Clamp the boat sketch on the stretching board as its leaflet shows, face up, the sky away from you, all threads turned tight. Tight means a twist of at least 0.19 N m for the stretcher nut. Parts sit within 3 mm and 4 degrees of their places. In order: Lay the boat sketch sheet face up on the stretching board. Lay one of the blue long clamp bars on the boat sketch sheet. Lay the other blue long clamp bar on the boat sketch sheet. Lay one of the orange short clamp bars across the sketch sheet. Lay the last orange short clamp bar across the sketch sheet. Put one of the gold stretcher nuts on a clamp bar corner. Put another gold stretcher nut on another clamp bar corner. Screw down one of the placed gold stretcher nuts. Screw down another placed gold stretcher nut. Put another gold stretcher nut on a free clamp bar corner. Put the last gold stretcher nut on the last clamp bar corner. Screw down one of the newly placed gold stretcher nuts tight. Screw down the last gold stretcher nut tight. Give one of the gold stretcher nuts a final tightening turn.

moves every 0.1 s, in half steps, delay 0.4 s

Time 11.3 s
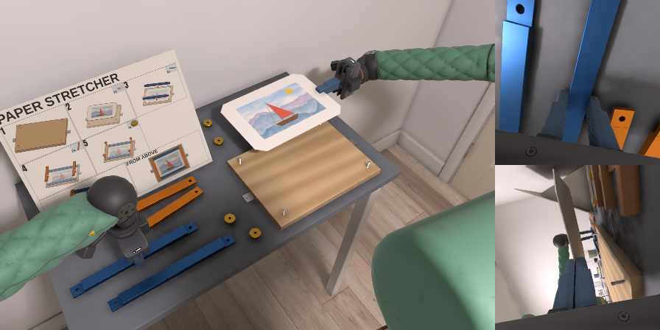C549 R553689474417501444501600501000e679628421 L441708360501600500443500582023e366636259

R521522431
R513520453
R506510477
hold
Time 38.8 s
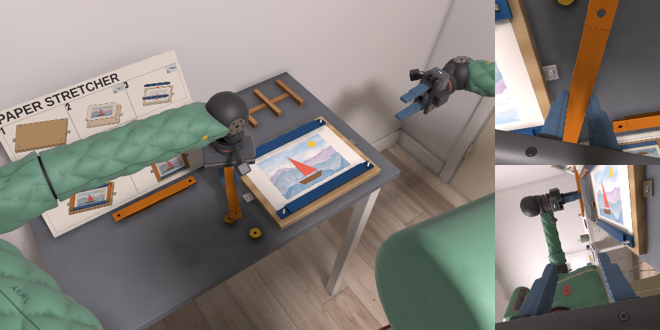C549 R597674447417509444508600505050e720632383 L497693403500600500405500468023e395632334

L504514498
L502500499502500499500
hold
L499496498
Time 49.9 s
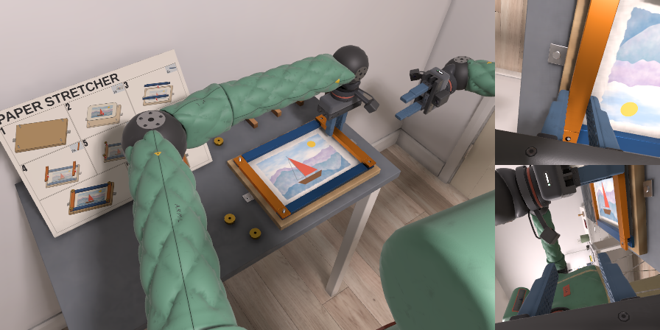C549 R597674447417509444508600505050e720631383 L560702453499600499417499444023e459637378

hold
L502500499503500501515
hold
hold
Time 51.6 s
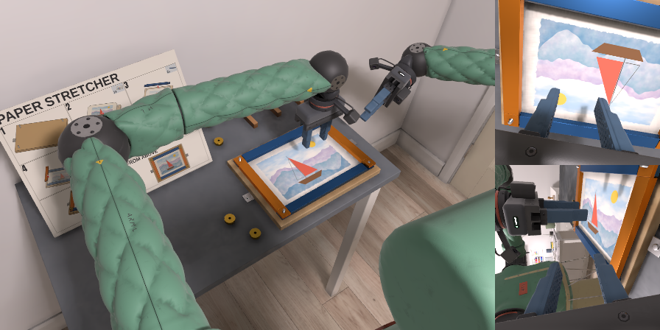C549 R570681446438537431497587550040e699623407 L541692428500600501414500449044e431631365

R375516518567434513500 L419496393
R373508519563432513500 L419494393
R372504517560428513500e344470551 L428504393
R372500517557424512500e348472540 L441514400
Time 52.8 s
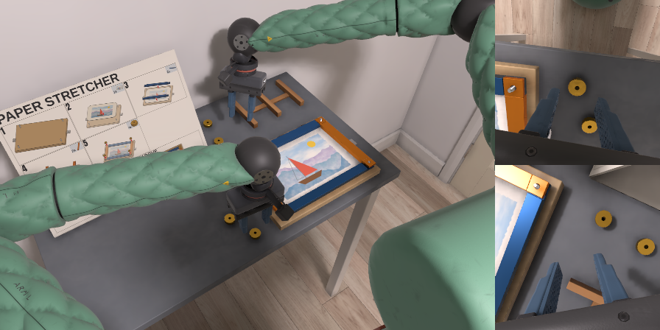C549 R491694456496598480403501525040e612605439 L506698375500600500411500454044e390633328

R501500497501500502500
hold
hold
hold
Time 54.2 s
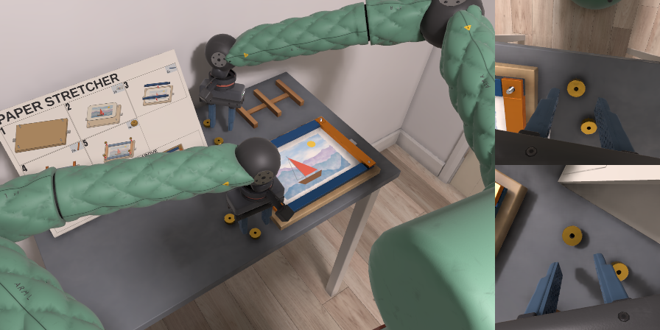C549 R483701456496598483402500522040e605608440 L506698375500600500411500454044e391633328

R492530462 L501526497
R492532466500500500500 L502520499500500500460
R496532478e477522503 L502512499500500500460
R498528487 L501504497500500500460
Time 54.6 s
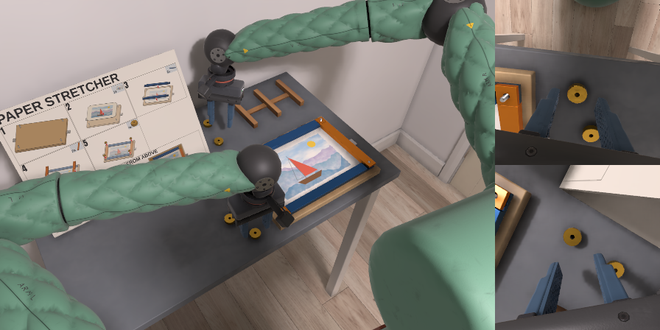C549 R483699453496598483402500522040e604607439 L506704375500600501411500455044e391638328

R500514496 L501498497500500500468
R503504496
hold
R501496497500500500460
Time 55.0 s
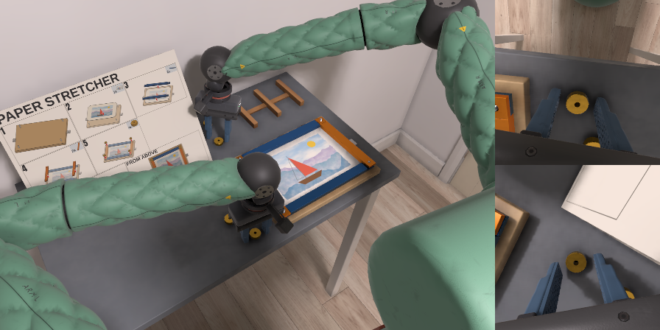C549 R481706448497599483402500522040e602609440 L507708375500600500411500455032e391640328

hold
hold
R502498499
hold
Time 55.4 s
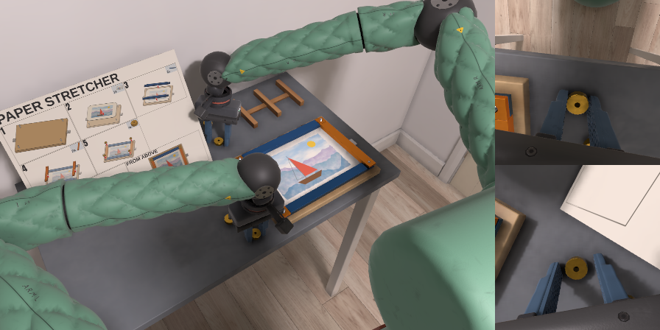C549 R481708447496599483402500522040e602610440 L507708375500600500411500455025e391640328

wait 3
R500480504 L498480501
R503462514 L497460508500496500500
R505448538 L491446531500482500500e496470500
R511444562 L482444558500462500500
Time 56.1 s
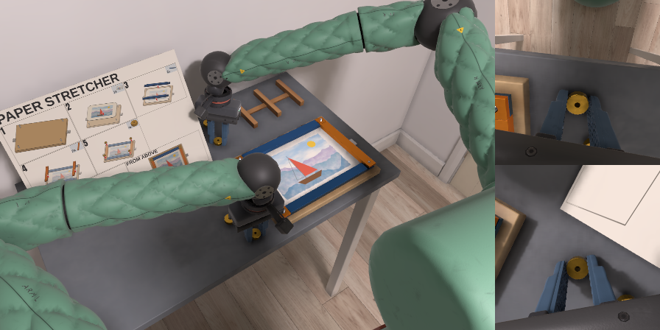C549 R481708447496598483402500522025e602610440 L507708375500600500411500455025e391640328

R524438580500496500500 L476454586500434500500
R542434584500492500500e515492499 L474470605500412500500
R572438569500486500500e539486498 L476478613500402500500
R597448543500482500500 L479480611500400500500
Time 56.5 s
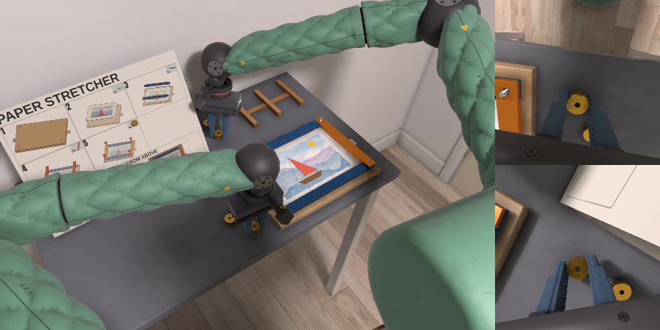C549 R482702451496599483402500522025e603608439 L505702378500600500414500450025e391636328

R618464513500476500500 L487482612503398501500e535502543
R627478490500472500500 L490486606503402501500e538500546
R629492480500464500500 L492496587501420502500
R628508479499458498500e591518486 L491510563500440500500
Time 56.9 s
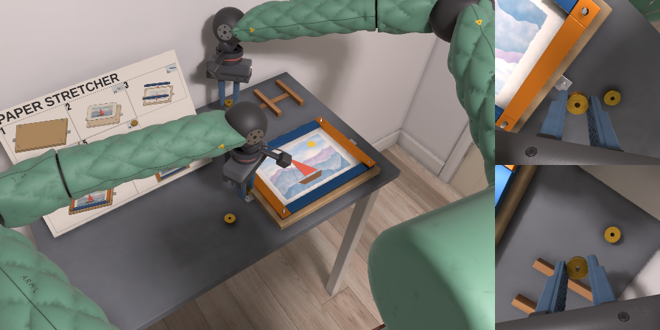C549 R493688469497598483401500515025e616603438 L500694402500600499465499406025e396633335

R622518479499450498500 L493520535503464501500
R619530479501446497500 L495526512
R606538480499456498500 L497518499502498499500
R594538487499470498500e561526483
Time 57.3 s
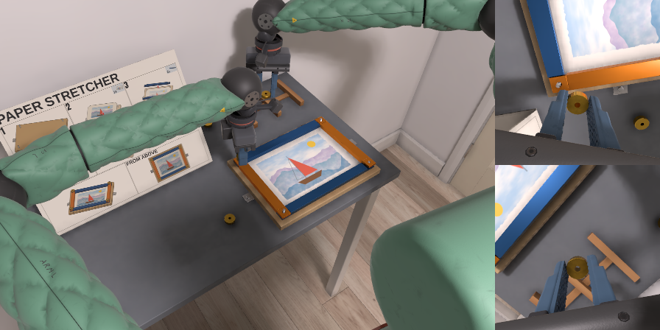C549 R521685468501599483400499491025e640603435 L498693423500600499529499404025e402632342

R567532491499484498500 L499498498500500500500
R542524495
R519512497
R504502498
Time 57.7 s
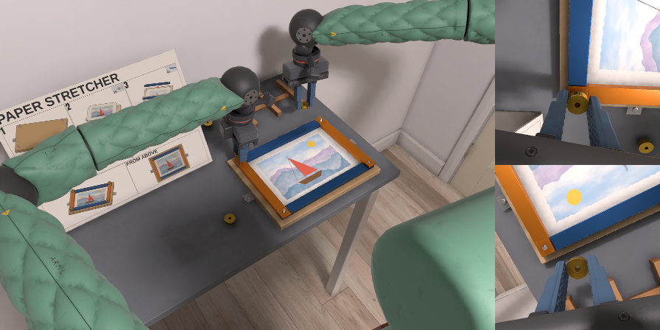C549 R542691465506599484408500461025e655607431 L497697426500600500539500408025e402635342

hold
hold
R501496497
hold
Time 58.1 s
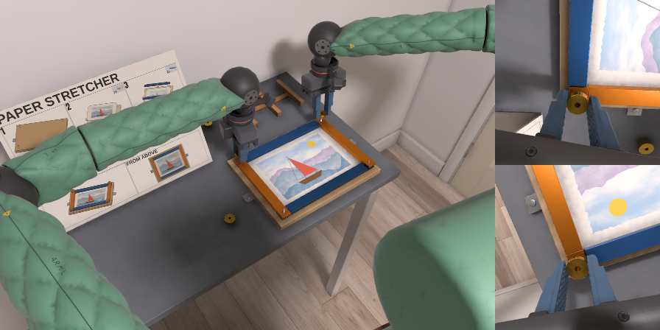C549 R553697464508598484411500454025e663610428 L497698427500600500539500408025e402635342

R500496496 L500496496
hold
R498494496
hold
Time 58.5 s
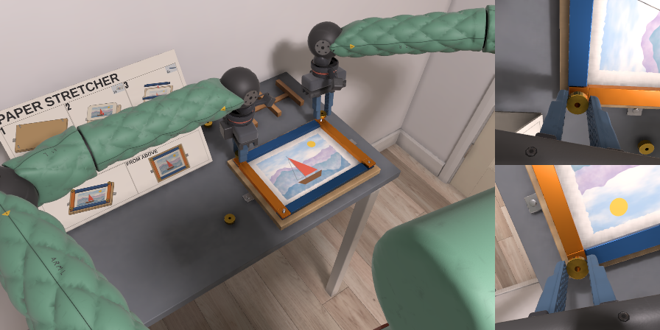C549 R553697464508598484411500454025e663610428 L497698427500600500539500408025e403635343

hold
hold
R498500496501500502500 L499498498
R497504495 L499500498
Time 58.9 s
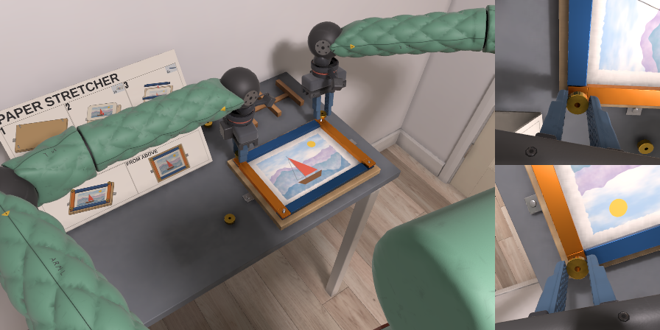C549 R553697464508598484411500454025e663610428 L497697426500600500539500408025e402635342

R498506496 L501504497
R499506498 L501506497
R501504497 L499506498
R500506496 L499504498
R498504496
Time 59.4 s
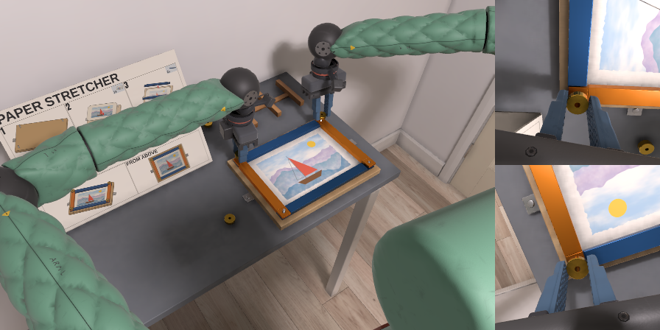C549 R553698463507599484411500454025e663610428 L497698426500600500539500408025e403635342

hold
L501496497
hold
R498498496500500500511
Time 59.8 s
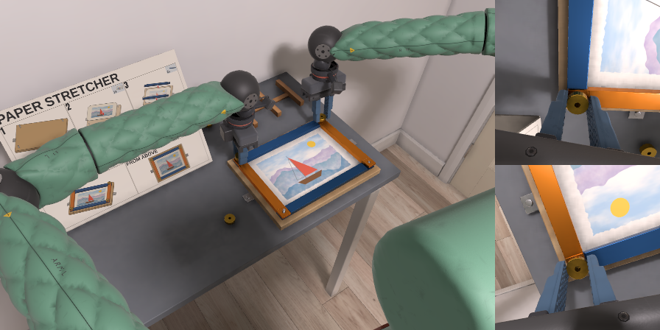C549 R553699463508598485411500454025e663611428 L497700426500600500539500408025e403636343

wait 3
R499496498503494501500
R502498499510466506500
R502498499514434511500e508506498
R502498499516420514500
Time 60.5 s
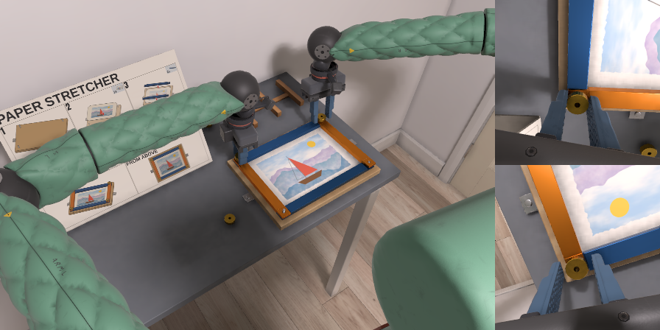C549 R553700463508598484411500454036e663611428 L497700426500600500539500408025e403636343

R497496499515422517500e519510493
R499498498510450511500
hold
hold
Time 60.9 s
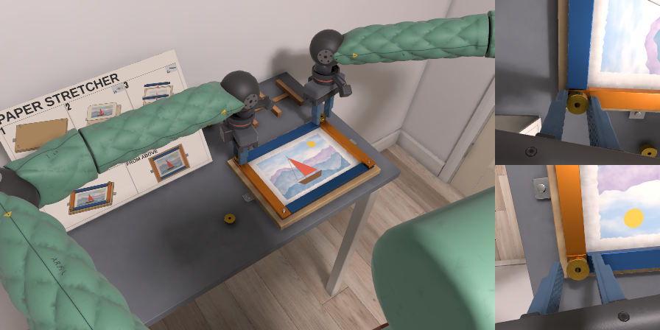C549 R553700464506600494430500428036e666612427 L497700426500600500539500408025e403636343

hold
R499498498500500500464
hold
hold
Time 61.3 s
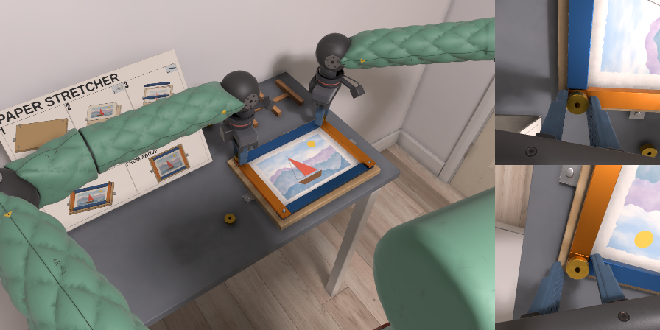C549 R553700464500600501454501411036e670612426 L497700426500600500539500408025e403636342

hold
hold
hold
hold
hold
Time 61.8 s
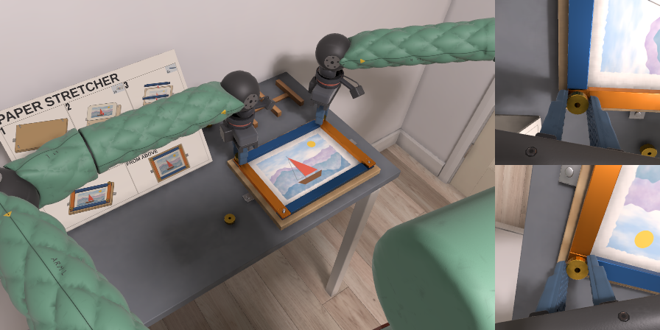C549 R553700464500600500454500411024e670612426 L497700426500600500539500408025e403636343

R501496497500546500500 L501496497500546500500
R501496497500592500500e489500505 L501496497500590500500
R499496498500610500500 L501496497500610500500
R499496498500610500500e487498506 L501496497500612500500
R499496498500610500500 L501496497500612500500
R499496498500610500500e487498506 L501496497500612500500
R499496498500608500500 L501496497500610500500
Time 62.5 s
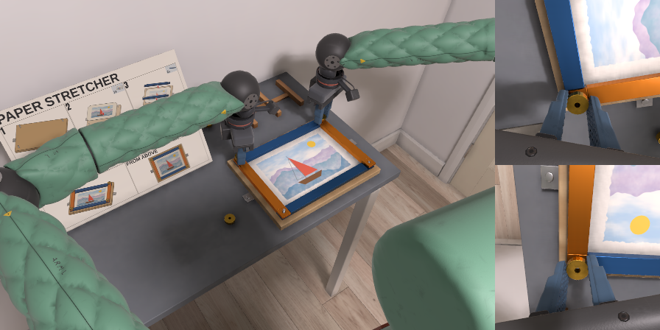C549 R553700464500600500428500431024e670612425 L497700426500600500509500400025e403635343

R499494498500612500500e486498507 L501496497500614500500e504498509
R499494498500612500500 L501496497500614500500
R499494498502608499500e487498506 L501496497500612500500
R499494498502608499500 L501496497500610500500
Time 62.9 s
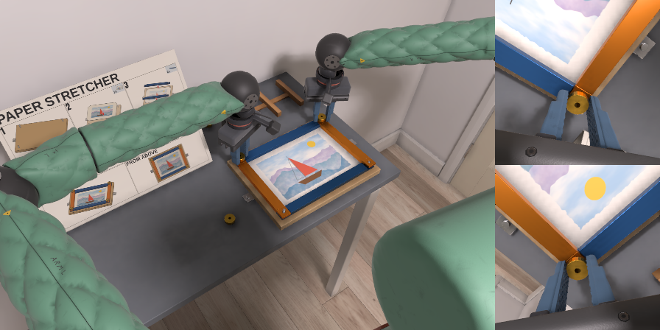C549 R553700464500600500400500504023e669611426 L497700426500600500434500425025e403635343

R499494498500608500500e487498506 L501496497500610500500
R501494497500610500500 L502496499500612500500
R501494497500612500500e483494506 L502496499500614500500
R501494497500612500500 L502496499500612500500e505498506
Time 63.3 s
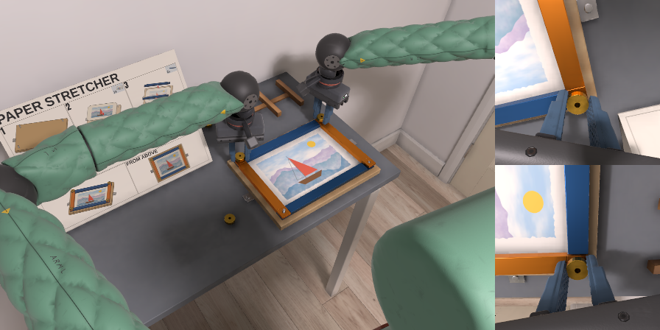C549 R553700464500600500443500582023e669610426 L497700426500600500400500509025e403633343

R501494497500610500500 L501496497502612499500
R501494497500610500500e484498508 L501496497500614500500
R501494497499610498500 L501496497500612500500
R501494497499610498500 L501496497499612498500
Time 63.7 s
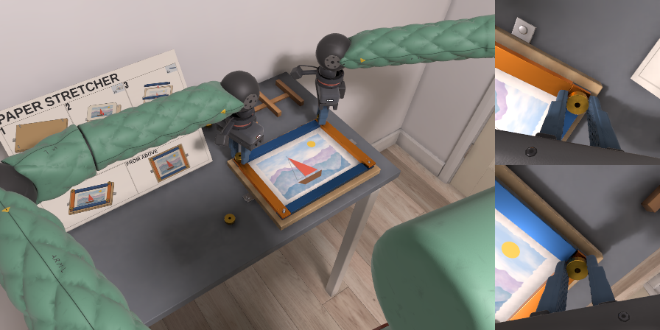C549 R553700464499600500511500599023e669609425 L497700426500600500431500572025e403633343

R501494497500610500500e481498507 L501496497499612498500
R501494497500612500500 L503496496500614500500
R501494497500608500500 L503496496500610500500
R501494497500610500500e486496507 L503496496500612500500e504502507
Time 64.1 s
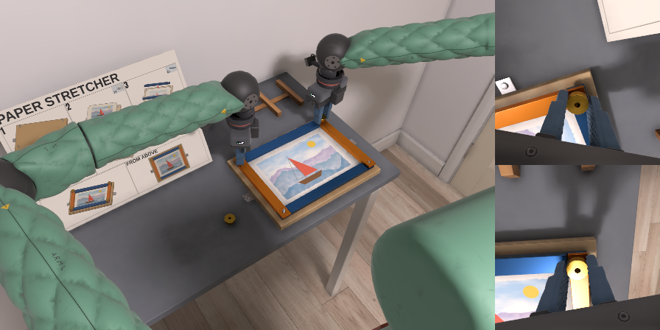C549 R553700464500600500585500553023e669608425 L497700426499600500515500599025e403631343

R499494498500610500500 L503496496500610500500
R498494496500612500500e479492508 L501496497500612500500
R498494496500608500500 L501496497500610500500
R499494498500608500511 L501496497500610500510
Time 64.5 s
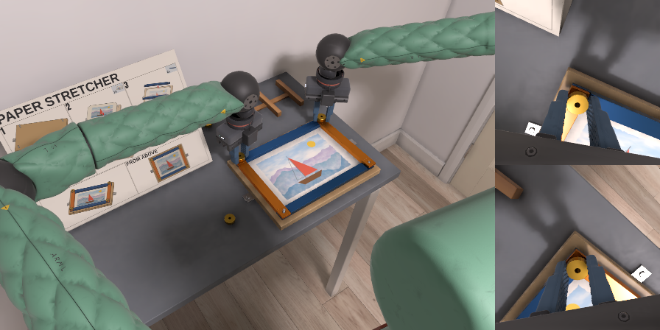C549 R553700464500600500597500474023e668607425 L497700426500600500583500556025e403631343

R499494498500576500500e486500507 L501496497500580500500
R499494498500534500500 L501496497500536500500
hold
hold
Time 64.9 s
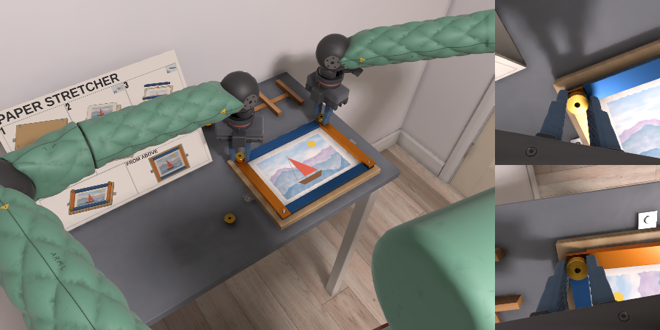C549 R553700464500600500547500412023e668605425 L497700426500600501598500478025e403631343

R498498496500468500500 L498498496500468500500
R500496496500424500500e490510507 L498496496500424500500e506504508
R501496497500396500500 L499496498500396500500
R501496497500390500500e492510506 L501496497500390500500
